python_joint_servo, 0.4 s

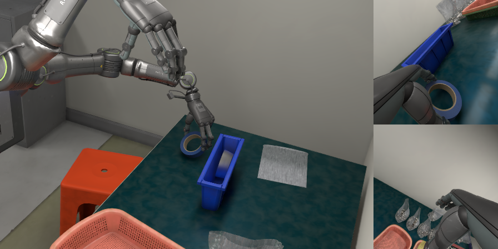R joints 122 9 34 14 -115 25, 706 21 735, 0 0 -100, 100 0 0, 114, tips 18 -13 147, 25 124 148, 5 125 149, -15 125 145, -33 123 122. L joints -2 75 68 -72 60 128, 480 767 62, -2 -6 -100, -94 35 0, 102, tips 18 2 148, 28 -118 149, 7 -116 149, -12 -50 68, -26 -49 62. Torso joints 660. Camera 1217 -812 1170, -38 77 -51, 87 49 8
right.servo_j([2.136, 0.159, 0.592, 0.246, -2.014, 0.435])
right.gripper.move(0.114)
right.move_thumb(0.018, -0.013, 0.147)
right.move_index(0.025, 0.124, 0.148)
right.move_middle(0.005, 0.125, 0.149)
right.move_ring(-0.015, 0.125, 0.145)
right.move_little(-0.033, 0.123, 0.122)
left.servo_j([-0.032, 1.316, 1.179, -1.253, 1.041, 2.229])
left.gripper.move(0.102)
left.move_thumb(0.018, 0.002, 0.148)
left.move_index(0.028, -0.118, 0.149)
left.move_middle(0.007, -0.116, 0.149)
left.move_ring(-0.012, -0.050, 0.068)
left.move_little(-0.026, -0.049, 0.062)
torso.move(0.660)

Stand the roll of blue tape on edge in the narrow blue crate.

left.servo_j([-0.149, 1.380, 1.378, -1.251, 0.881, 2.036])
left.gripper.move(0.087)
left.move_thumb(0.018, -0.007, 0.149)
left.move_index(0.026, -0.113, 0.150)
left.move_middle(0.008, -0.114, 0.149)
left.move_ring(-0.012, -0.049, 0.069)
left.move_little(-0.025, -0.049, 0.062)
